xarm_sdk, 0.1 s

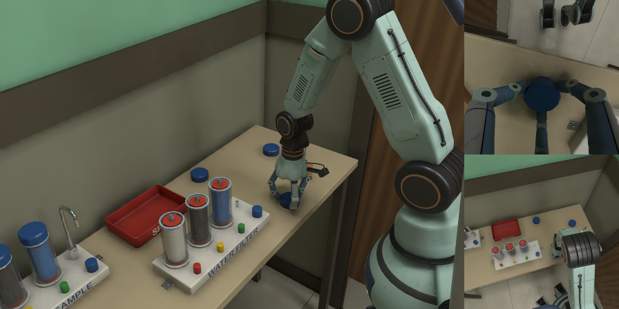R 288 -156 839, 0 0 -100, 59 81 0, 50, tips 0 -33 146, 28 17 146, -29 17 146. Base. Camera 125 817 1619, 27 -80 -54, -95 -31 -2
arm.set_servo_cartesian([288.0, -156.2, 838.9, -179.8, 0.0, 143.6])
arm.set_gripper_position(299)
arm.move_thumb(0.0, -32.7, 146.0)
arm.move_index(28.5, 16.6, 146.1)
arm.move_middle(-28.7, 16.7, 146.0)
base.move(0.0, 0.0, 0.0)

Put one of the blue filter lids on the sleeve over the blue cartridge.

arm.set_servo_cartesian([288.0, -156.2, 842.9, -179.8, 0.0, 143.6])
arm.set_gripper_position(209)
arm.move_thumb(0.0, -20.6, 142.5)
arm.move_index(13.0, 7.3, 140.4)
arm.move_middle(-13.4, 8.1, 140.5)
base.move(0.1, 0.0, 0.0)
